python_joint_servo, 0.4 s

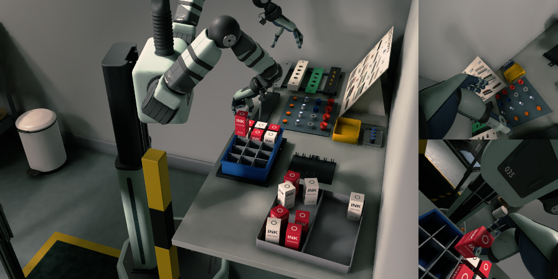R joints 144 -3 27 110 -25 -62 -115, 314 -16 189, 0 -2 -100, -95 30 0, 22, tips 13 16 104, 12 63 105, 5 38 53, -8 36 47. L joints 170 36 34 117 51 -18 -19, 469 228 344, 0 0 -100, -100 0 0, 81, tips 13 10 103, 18 -89 104, 3 -89 105, -11 -90 102. Torso joints 763. Base. Camera 359 -1401 1076, -10 81 -58, 99 10 -3
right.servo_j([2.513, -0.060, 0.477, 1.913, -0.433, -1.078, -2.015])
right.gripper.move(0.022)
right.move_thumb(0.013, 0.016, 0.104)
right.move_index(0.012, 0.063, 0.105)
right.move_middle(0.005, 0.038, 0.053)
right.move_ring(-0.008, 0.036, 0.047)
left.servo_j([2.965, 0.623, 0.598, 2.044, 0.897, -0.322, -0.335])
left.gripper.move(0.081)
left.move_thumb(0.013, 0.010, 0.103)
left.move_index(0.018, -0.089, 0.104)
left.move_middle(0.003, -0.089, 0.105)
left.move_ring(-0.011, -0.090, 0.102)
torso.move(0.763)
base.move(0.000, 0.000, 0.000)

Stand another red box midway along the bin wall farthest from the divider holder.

right.servo_j([2.454, -0.129, 0.453, 1.914, -0.431, -1.004, -2.080])
right.gripper.move(0.007)
right.move_thumb(0.014, 0.032, 0.101)
right.move_index(0.014, 0.046, 0.102)
right.move_middle(0.005, 0.038, 0.052)
right.move_ring(-0.008, 0.036, 0.048)
left.servo_j([2.966, 0.623, 0.599, 2.045, 0.898, -0.322, -0.334])
